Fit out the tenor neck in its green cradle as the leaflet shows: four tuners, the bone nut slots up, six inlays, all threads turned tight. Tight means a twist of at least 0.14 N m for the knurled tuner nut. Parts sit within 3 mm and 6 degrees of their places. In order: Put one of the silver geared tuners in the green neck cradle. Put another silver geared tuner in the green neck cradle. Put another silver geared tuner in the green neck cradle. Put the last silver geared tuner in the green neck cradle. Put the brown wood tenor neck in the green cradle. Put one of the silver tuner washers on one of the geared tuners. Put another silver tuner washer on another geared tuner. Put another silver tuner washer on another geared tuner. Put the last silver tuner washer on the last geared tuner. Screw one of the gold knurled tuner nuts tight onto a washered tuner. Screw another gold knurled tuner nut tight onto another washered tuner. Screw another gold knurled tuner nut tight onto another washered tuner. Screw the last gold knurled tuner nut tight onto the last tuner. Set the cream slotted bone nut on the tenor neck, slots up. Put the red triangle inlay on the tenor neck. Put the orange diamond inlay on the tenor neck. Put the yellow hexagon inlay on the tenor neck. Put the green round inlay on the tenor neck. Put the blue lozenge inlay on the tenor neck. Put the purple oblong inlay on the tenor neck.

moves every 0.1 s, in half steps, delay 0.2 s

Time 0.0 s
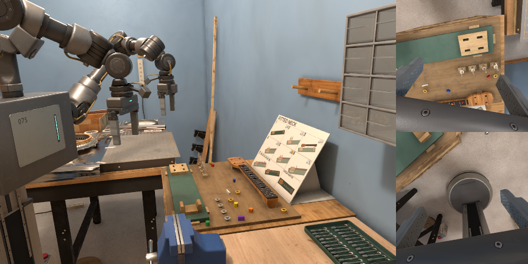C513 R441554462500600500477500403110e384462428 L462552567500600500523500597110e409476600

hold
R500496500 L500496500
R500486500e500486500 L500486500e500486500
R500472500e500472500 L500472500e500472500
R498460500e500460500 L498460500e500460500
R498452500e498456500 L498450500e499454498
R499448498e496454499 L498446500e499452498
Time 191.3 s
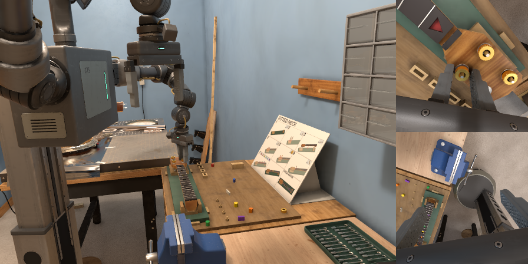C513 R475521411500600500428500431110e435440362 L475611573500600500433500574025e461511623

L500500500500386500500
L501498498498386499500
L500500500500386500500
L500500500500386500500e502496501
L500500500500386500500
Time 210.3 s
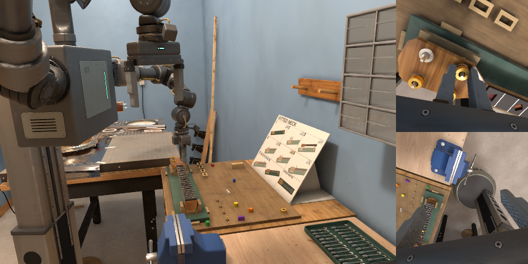C513 R475521411500600500428500431110e435440362 L475612572500600500533500406018e460513624

L500500500500554500500
L500500500500554500500e503494499
L500500500500556500500
L500500500500556500500
L500500500500554500500
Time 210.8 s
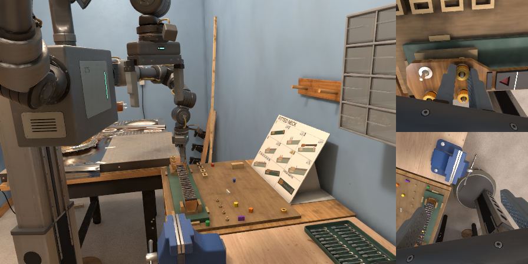C513 R475521411500600500428500431110e435440362 L475612573500600500483500401018e460513624

L500500500500554500500
L500500500500554500500
L500500500500554500500
L500500500500542500500
L500500500500526500500
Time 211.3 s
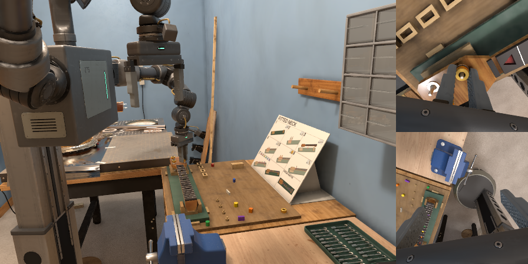C513 R475521411500600500428500431110e435439362 L475612572500600500438500422018e461513623

L500500500500494500500
hold
hold
hold
hold
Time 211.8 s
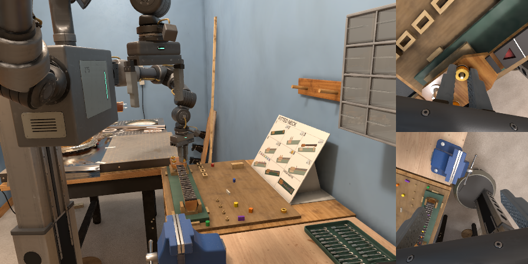C513 R475521411500600500428500431110e435439362 L475612572500600500431500427018e461513623

L500500500500512500500
L500500500500522500500
L500500500500530500500
L500500500500530500500
L500500500500530500500
L500500500500530500500
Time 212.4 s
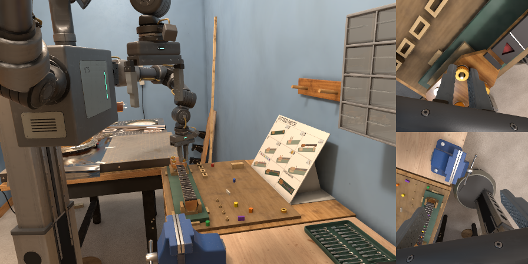C513 R475521411500600500428500431110e435439362 L475612572500600500421500439019e461513624

L500500500500530500500
L500500500500528500500
L500500500500528500500
L500500500500530500500
L500500500500530500500e503494499
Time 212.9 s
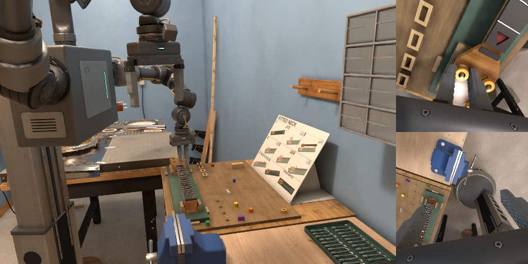C513 R475521411500600500428500431110e435439362 L475612572500600500408500461018e461513623

L500500500500530500500
L500500500500528500500
L500500500500528500500
L500500500500518500500
L500500500500506500510
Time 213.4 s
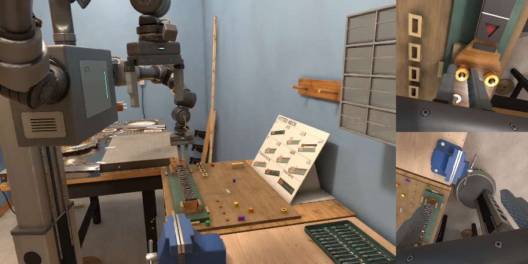C513 R475521411500600500428500431110e435439362 L475612572500600500401500486019e461513623

L500500500500502500507
hold
hold
hold
hold
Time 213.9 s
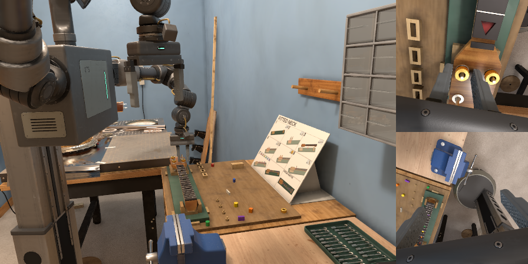C513 R475521411500600500428500431110e435439362 L475612572500600500400500492029e461513623

hold
hold
hold
L500486500
L500474500
L500468500
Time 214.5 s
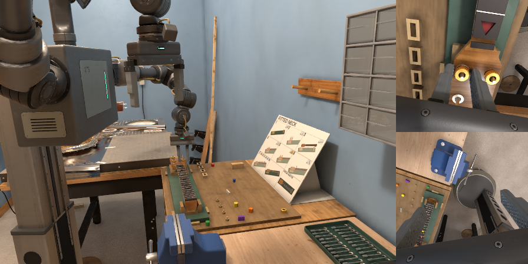C513 R475521411500600500428500431110e435439362 L475611572500600500400500492026e461513623

L500470500
L500480500
L500492500
hold
hold
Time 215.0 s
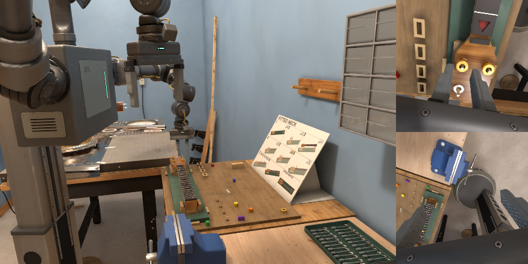C513 R475521411500600500428500431110e435439362 L476605572500600500400500492026e460509624

B500500499
B500500492
B500500478
R499500497 L501500498 B500500462
B500500448
L500498494 B500500438
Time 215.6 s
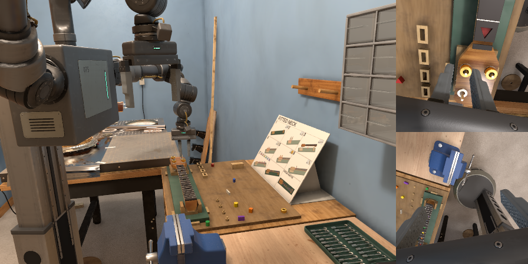C513 R472520408500600500425500434110e432439361 L479605569500600500400500496026e463509622

R498500495 B500500431
R497500497 B500500428
L500500500 B500500428
B500500431
B500500438
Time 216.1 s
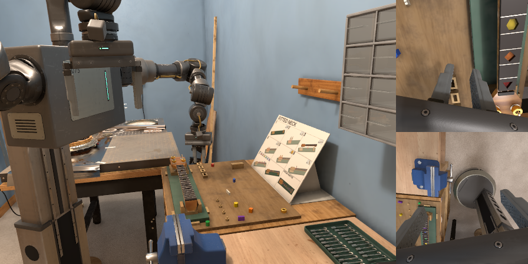C513 R451521387500600500411500454110e403439352 L497605543500600500402500520026e493509600

L500500502 B500500450
B499500464
R502498504 L500500504 B499500478
R502498506
L500500506
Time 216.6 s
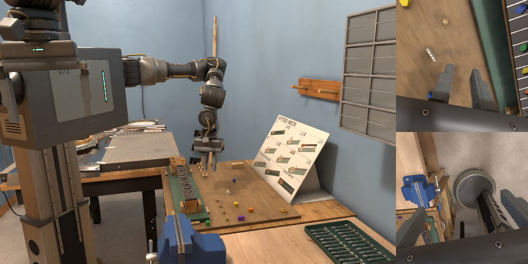C513 R431521376500600500404500472110e375440351 L506605520500600501408500538026e515509575

R504500502
hold
hold
L498500498
hold
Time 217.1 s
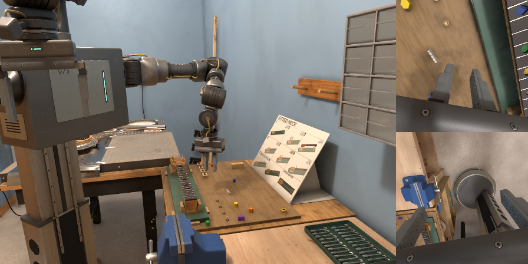C513 R432521377500600500404500472110e373439352 L506605520500600500408500539026e516509573

hold
R500500502
hold
L500500500500498500505
L504498496500486500500
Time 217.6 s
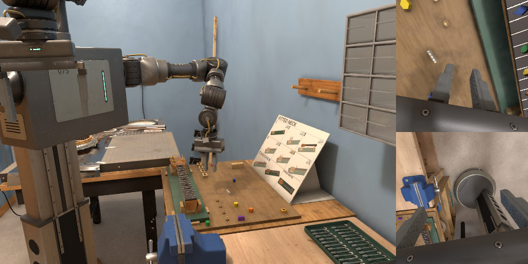C513 R431521377500600500404500472110e373439352 L506605520500600500408500539026e516509573

L510496494500470500500
L525496483500450500500
L541496472500432500500
L555498464500422500500
L564500459500420500500
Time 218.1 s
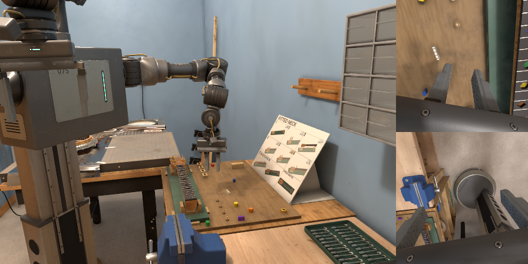C513 R431521377500600500404500472110e373439352 L509604518500600500401500512031e516509572

L568502455500420500500e518496453
L568504453500422498500
L568504453500424498500
L568506455500424500500
L572508455500424500500
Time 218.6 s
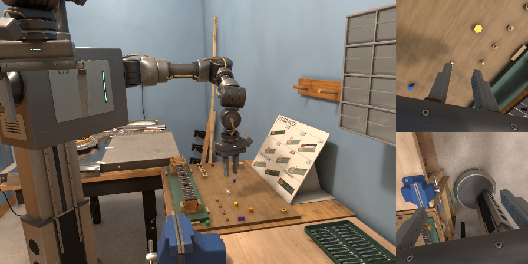C513 R431521376500600500404500472110e373440352 L526605506500600500418500443031e520508561

L572510455500424498500
L570512455500424498500
L570514453500426498500
L566518455500426498500
L566520455500424498500
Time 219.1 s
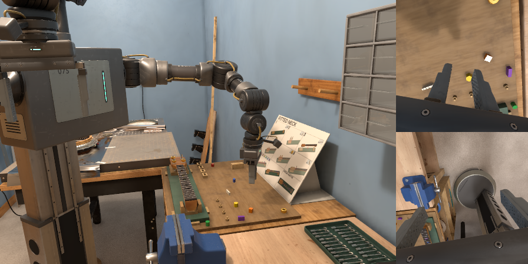C513 R431521376500600500404500472110e373439352 L545607494499600500474500403031e524512547

L566526457500422498500
L564532459500424498500
L555540466500426500500
L545546470500430500500
L531546479502444498500e474536405
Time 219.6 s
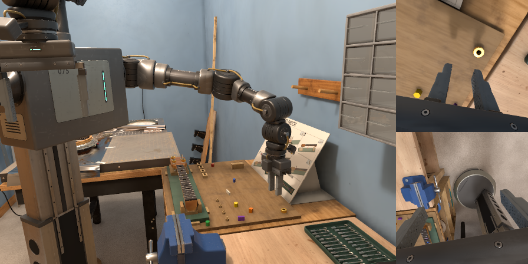C513 R431521376500600500404500472110e373439352 L562614483500600500542500409031e524520525

L518540489502460498500
L510524496500478498500
hold
L502500502500498498500
L502500502
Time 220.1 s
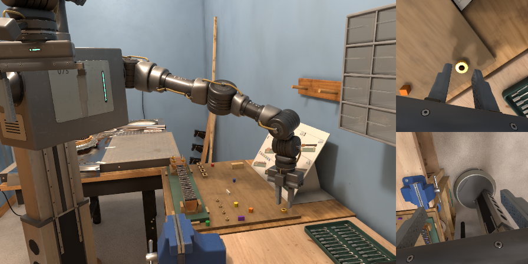C513 R431521376500600500404500472110e373440352 L568624479500600500574500432031e518530504

hold
hold
hold
hold
L498510500
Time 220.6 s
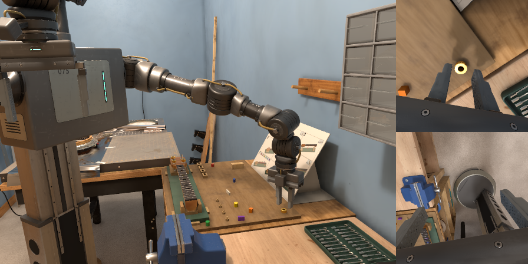C513 R431521376500600500404500472110e373440352 L568624479500600500574500433031e517530504

L496522500
L494528498
L498526498
L500514498
hold
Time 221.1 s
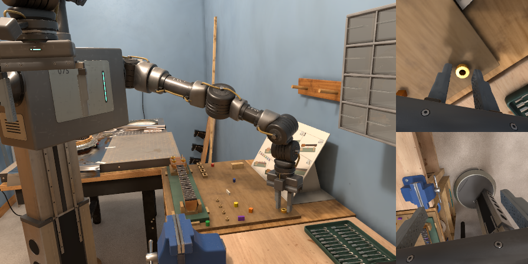C513 R431521377500600500404500472110e373440352 L568628479500600500574500433031e516533502

hold
L500500502
L500500502500500500469
L500500500
hold
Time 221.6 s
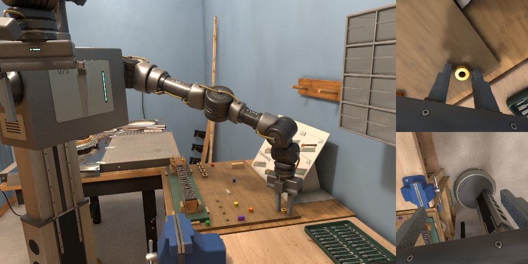C513 R431521377500600500404500472110e373440352 L568629479500600500574500433031e514535500

hold
hold
hold
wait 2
L496480504500492502500
L490460508500480502500e533458569
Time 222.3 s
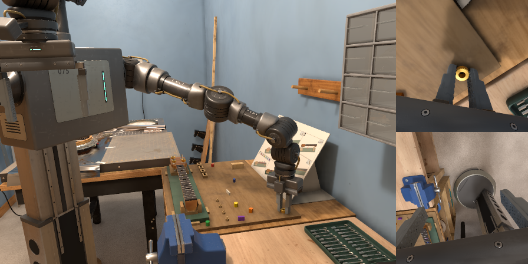C513 R431521377500600500404500472110e373440352 L568629479500600500574500432018e514535500

L479446521500468500500
L467442535500460500500
L458444550498454500500
L446452558498448500500e513474624
L439460565500446500500e505464616
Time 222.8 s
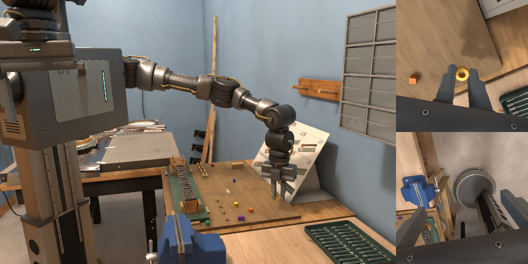C513 R431521376500600500404500472110e373440351 L563618484500600500588500453018e522527520

L433466567500446502500e500456602
L429476571500446504500e492466596
L429480573500444504500e486468593
L429482573500446502500e480478589
L427486575500446502500e476486585
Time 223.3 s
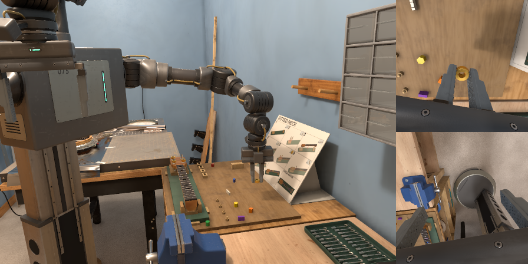C513 R431521376500600500404500472110e373440352 L546609501501600500600499500018e523518550

L429488573500446502500e470492585
L429490573500446504500e465496583
L429490573500446502500e461498580
L429492573500446502500e457492580
L431494573500444502500
